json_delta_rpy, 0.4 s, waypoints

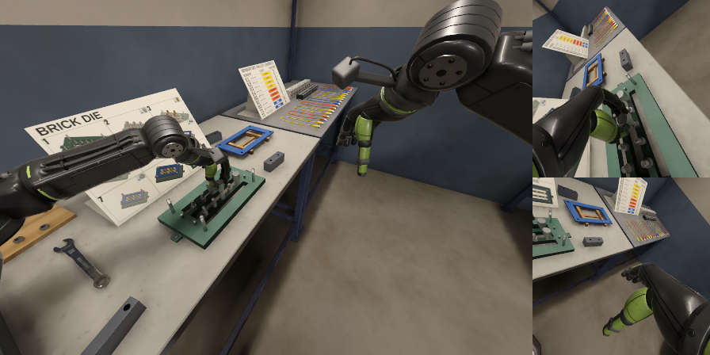R 457 -183 230, 0 0 -100, 100 0 0, 96, tips 15 -12 123, 21 106 124, 4 106 125, -13 107 122, -28 104 102. L 537 138 85, 3 1 -100, -91 41 -2, 17, tips 15 -29 124, 24 -61 125, 7 -62 126, -10 -43 56, -22 -41 51. Base. Camera 109 0 443, 78 0 -62, 0 -100 0

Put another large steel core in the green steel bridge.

{"right": {"position": {"x": -0.2, "y": 0.6, "z": 0.2}, "rotation": {"roll": 0.0, "pitch": -0.1, "yaw": 0.0}}, "left": {"position": {"x": 0.3, "y": -0.5, "z": -17.3}, "rotation": {"roll": -0.1, "pitch": 0.0, "yaw": 0.0}, "grip": 0.03, "thumb": {"thumb_x": 1.6, "thumb_y": -20.3, "thumb_z": -6.9}, "index": {"index_x": -1.7, "index_y": 10.1, "index_z": -2.8}, "middle": {"middle_x": -1.0, "middle_y": 10.5, "middle_z": -4.2}, "ring": {"ring_x": -0.1, "ring_y": -0.2, "ring_z": -0.2}, "little": {"little_x": 0.7, "little_y": 0.8, "little_z": 0.8}}, "base": {"forward": -0.2, "left": 0.6, "turn_left": -0.1}}
